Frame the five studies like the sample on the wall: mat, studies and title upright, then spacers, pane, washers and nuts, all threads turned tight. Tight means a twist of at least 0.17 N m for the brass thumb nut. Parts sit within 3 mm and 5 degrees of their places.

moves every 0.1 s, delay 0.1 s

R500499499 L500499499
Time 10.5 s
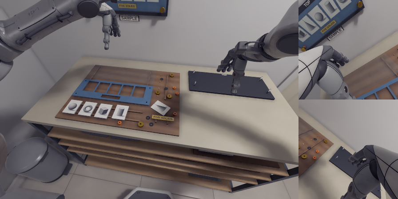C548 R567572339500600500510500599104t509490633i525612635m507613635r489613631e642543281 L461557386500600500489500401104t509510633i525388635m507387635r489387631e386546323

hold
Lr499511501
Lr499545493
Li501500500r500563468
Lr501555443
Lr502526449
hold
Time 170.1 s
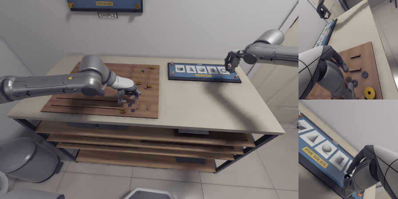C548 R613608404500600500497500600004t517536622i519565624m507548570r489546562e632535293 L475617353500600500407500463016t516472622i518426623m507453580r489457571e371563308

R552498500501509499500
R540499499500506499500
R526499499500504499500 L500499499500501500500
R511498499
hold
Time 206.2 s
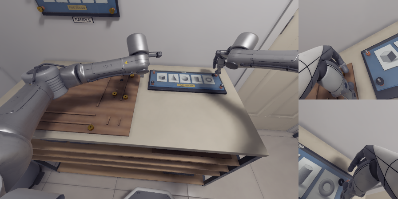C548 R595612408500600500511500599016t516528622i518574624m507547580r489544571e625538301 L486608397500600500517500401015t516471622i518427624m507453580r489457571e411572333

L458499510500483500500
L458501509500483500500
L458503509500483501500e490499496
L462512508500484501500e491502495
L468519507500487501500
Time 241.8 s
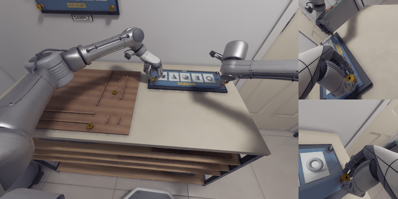C548 R600613384499600500587500550018t516534634i526567635m507567635r488546560e628539299 L503613392500600500403500525017t516466634i526433635m507433635r489453560e421562338

R499500499498538500500t500503500i500499500m500499500e470507526 L500499499499540501500t500497499i500502499m500501499
R498499499498528500500t500499500i500501500m500501500 L500499499500529501500t500501500i500501500m500499500
R498499499499516499500 L500499498500516501500t500501500i500500499
Ri500501500m500501500 Lt500501500i499500500
R498499498t500499500i500501500m500501500 Lt500501500i499500500m500499500
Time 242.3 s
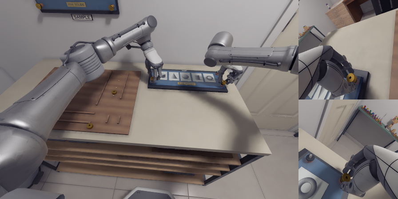C548 R600613384500600500600500492020t516532634i526568635m507569635r488546560e616541309 L504612393502600500436501577020t516468634i527432635m507432635r489453560e446558340

Rt500497500i500503500m500503500 Lt500503500i500498500m500497500
Rt499496500i500504500m500504500 L499499498500500501500t499506500i500495500m500495500r500501503
Rt500498500 Lt499504500i500495500r500501506
Rt500499500i500502500m500502500r500498504 Li499497500m500497500
R499499499500495500500t500499500m500501500r501497507 L498499498500495500500r500501506
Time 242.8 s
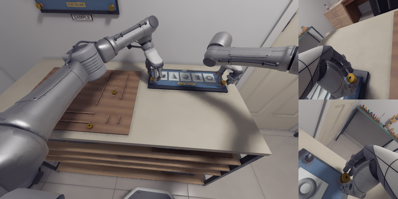C548 R600613384500600500600500491028t515529634i526572635m507572635r488546560e615541310 L504612393500600499437501578029t515473634i526427635m507428635r489454563e447557340

R499499499500485500500r501498508 L498499498500485500500r500502505e480502500
R499499499500472500500r501499506 L498499498500473500500t500499500r500502504
R500498498500459500500r500500504 L498499497500460500500
R500499498500451500500r500500503 L498499497501452500500r500500501
R500499498500448501500e531495467 L498499498501449499500r500500501e442505488
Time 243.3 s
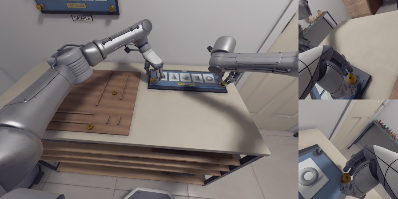C548 R600614384500600499596500529029t515528634i526573635m507573635r490543569e623540304 L504613392499600499413499549030t515472634i525426635m507426635r489456570e431561339

R500500498500447501500 L499500499501449499500
R501500498501448501500 L499500499500449499500
R501499498501449501500e520495472 L500499498500450498500
R501499499501449501500 L500500497501451498500
R500498499500452501500 L500500497501454499500
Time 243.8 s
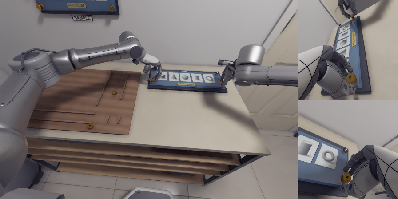C548 R600614384501600499532501595029t515528634i526573635m507573635r489543571e637536287 L503613392499600499408499460030t515472634i525426635m507426635r489456571e408560334

R500499500500459501500e499483497 L501500498501460499500
R501498500501466501500 L501499499501466500500
R501498500501469501500 L499499500501469500500
R501498500500469501500e495504509 L499499499501469500500
R499498500500469500500e499523508 L500500499501469501500
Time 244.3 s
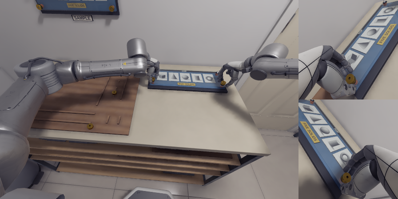C548 R600614384501600499460501592029t515528634i526573635m507573635r489543571e638529284 L504613392501600500456500410030t515472634i525426635m507426635r489456571e410567333

R498499499500468500500e500537509 L501500499500469501500
R499499499500463500500e495545515 L500499499500464501500
R499500499499455500500 L500499500500456501500
R499500498499449500500t500503500i500496500m500497500 L500500500500450501500t501496500i500503500m500503500
R498499499499447500500t501504500i500495500m500495500 L500500499500449501500t501494500i500505500m500505500e554502506
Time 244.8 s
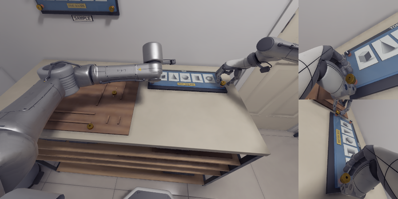C548 R600614385501600501412500548029t515528634i526573635m507573635r489543571e635545290 L504614392501600500520500402030t515472634i525426635m507426635r489456571e424572337

R498499499499452500500i500495500 L500499498500454502500e546484507
R498498498499463499500t501504500i500495500m500495500 L499498498501464502500t501496500i500505500m500505500e536477507
Lt500498499i500501500m500501499e518475506
R499498497499506498500i499498499m500499499 L499497499500506501500t501492497i500503499m500504498r500500498
R500499498499527499500t500508498i499496498m500497498r500500498 L499497499500527500500t501486495i499505498m500506497r500500497e476485502
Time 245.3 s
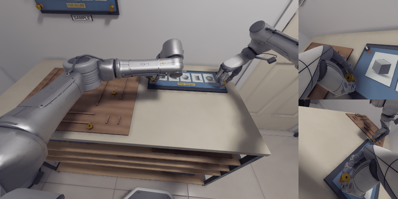C548 R600614384499600501402499479020t515532634i526568636m507567635r489543571e619551307 L504614392500600501578500437020t516467635i526432636m507431636r489456571e442565339

R500499498500543499500t501513496i498494498m499495498r500500497 L498498499500543500500t501485496r500500497
R500498498500552499500t501514496i499493498m499494498r500500497e538484460 L498498499500551500500t501486496i499506498m500507497r500500497
R500498498500554500500t501513496r500500497 L498498499500554499500t501486496r500500497
R499499498501551500500t501513496i499491497m500493497r500500497e522474470 L498498500500550499500t501486496m500507498r500500497e454492491
R499498498502544500500t501513496r500500497e512472481 L498497500500543499500t501486496r500500497
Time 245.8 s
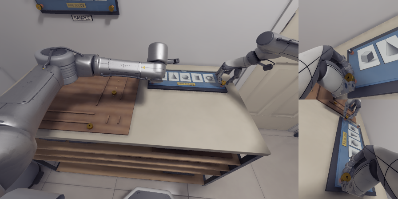C548 R600614385501600499414502551017t516534634i526567635m506567635r489544568e635545290 L504614392499600500514500401017t516465634i525433635m507431635r489456567e422559338

R499498498502538500500t500513496r500500497 L498497501500538499500t501486496r500499497
R499499498501536501500t500514496i498492498m500494498r500501497e505494491 L498498501500537498500t501486496i499505499r500499497
R498499498501537501500t500513496r500501497e507515491 L498498501500538498500t501486496r500499497
R497498498501539500500t500513496r500501497e505530496 L498497501500539499500t501485496
R498498499501541500500t500513496r500501498 L498498501500540499500t501485495r500499498
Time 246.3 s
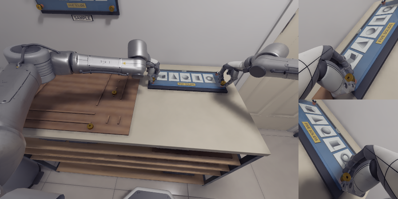C548 R600614384500600499469501595017t516534634i526567635m507567635r489544563e641538282 L504614392500600500444500417017t516466634i525433635m507432635r489455562e408554335

R498499499501542500500t500513496m500493497 L498498501500541499500t501485495
R498498499501543499500t500513496r499502499 L498498502500542499500t501486496m500505498r500498499
R497498499501544499500t500513496 L499498502500543499500t500486495i499505498e520510507
R498498500500544499500t500513496 L500497501500544499500t500486496e527524508
R498498500500547499500t500512496 L500498500500547499500t500486496m499506497
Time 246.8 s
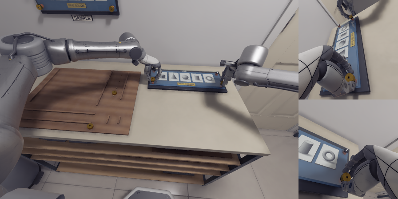C548 R600614384499600499544501590017t516534634i526567636m507567635r489547560e638548287 L503614392499600500403499478017t516466634i525433635m507432635r489453560e410549336

R498498500500550499500t500512497i499492498m500494498e468505539 L501498500500551499500t500487497
R498498500500545499500t500505499i499497499m500497499 L502497499499546499500t500495498i500502499m500503499
R498498500500536498500t500501500i500501500m500501500 L502497499499535499500t500501500i500501500m501500500
R498498499500522499500t500500499e481503519 L502497499499521500500i500499500m501499500
R498498499500509499500i500501500m500501500 L501497498500509500500m500499500
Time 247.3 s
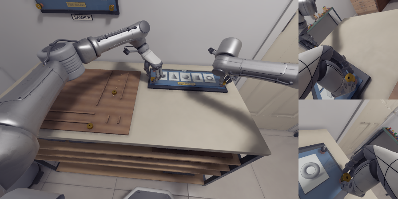C548 R600614384499600500595501531018t516533634i526567635m507567635r488547560e625551301 L503614392501600500416501554019t516467634i526432635m507432635r489453560e432556340

Rt500499500i500501500 Lt500500499i500499500m500498501
Rt500498500i500502500m500502500 Lt500500499i500498500m500497500
Rt499496501i500505500m500504500 Lt500502499i500497500m500496500
Rt500497500m500504500 Li500497500
R499498499500497500500r500499502 L499499498500498500500
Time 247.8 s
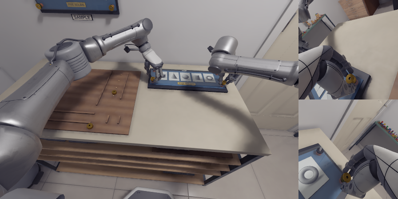C548 R600613384500600500597500524024t515530634i526571636m507570635r488547560e623550303 L504613392501600500420501560025t515470634i526430635m507429635r489453560e435556340

R499498499500488500500t500499500r500498505 L499499499500488500500
R500499499500476500500r500499506 L498500499500476501500e472499496
R500499499500462500500r501499506 L498499499500462501500r500501502
R500498498500453500500m500501500r501499505 L499498499501452500500t500501501i500499500r500502505
R500498497501451500500r501498504e527491468 L499499498501451499500r500501506
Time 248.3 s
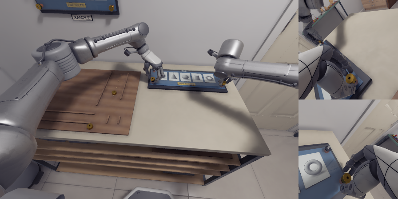C548 R600614384500600499584501554029t515528634i526574636m507573635r489545566e629549297 L504614392499600499405499531027t515471633i526428635m507427635r489453560e423555339

R500499498501453501500r500499503 L499499498501453499500r500501506
R500499499501455501500 L499499498501455499500r500501505
R501499500501456501500 L500500498501457499500i500499500r500502505e485504494
R501499499500457501500 L501499498501458498500
R501499499500459501500e502483495 L501499498501459499500
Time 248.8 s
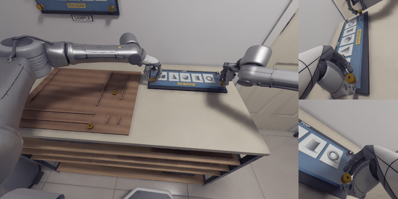C548 R600614384501600499514501599030t515528634i526574636m507574635r489544571e640545283 L503614392499600499414499449029t515472634i526427635m507427635r489456569e407550335

R500498499500461501500 L500499499501461499500
R501497500501462501500 L500499499501462500500
R501498500501463501500 L500499499501462500500
R499498501500463500500e492518515 L501499499501462501500
R498498500499459500500e488532522 L500500499500459501500
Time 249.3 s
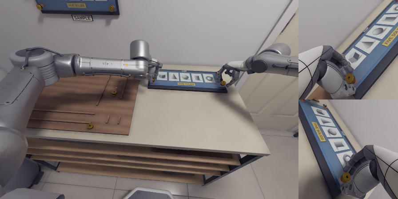C548 R601614384501600500445501584030t515528634i526574636m507574635r489544571e640538283 L504614392501600500469500405029t515472634i526426635m507427635r489457571e411559335

R499499499499452500500 L500500499500453501500
R499499499500447501500t500503500i499495500m500497500 L500499499500448501500t501497500i500502500m500503500e552508509
R498498499499446501500t501504500i499494500m500495500 L500498499500446502500t501495500i500503500m500505500e555501507
R497498499499452500500i500494500 L500498499500452502500i500503500e551488506
R497498498499462499500t501503500i500499499m500495500 L500499498500463502500t501496500i500504500m500505500e540480504
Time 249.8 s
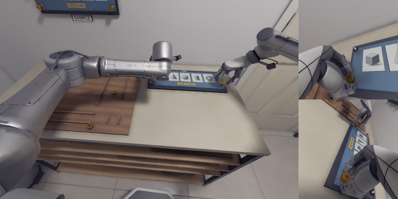C548 R600614385500600502401500512025t515530634i526571636m507572635r489544571e628551298 L504614392501600500553499415025t515470634i526428635m507429635r489457571e432562339

R498498497499482499500t500503500m500496500 L499497498t501497500m499500500e522475503
R499498497498506499500 L499497498500505501500t500501500i500504501e501481502
R500498497499527499500t500504499i500496499m500499499 L499497499500527500500t500498499i499500500m500503499
R500499497500543499500t501509497i499493499m499496498r500500497 L499499499500543500500t501492498i499502499m500506498r500500498
R500499497500552499500t501514495i499491498m499493496 L498499498500551500500t501488497i499504498m500508498r500500497
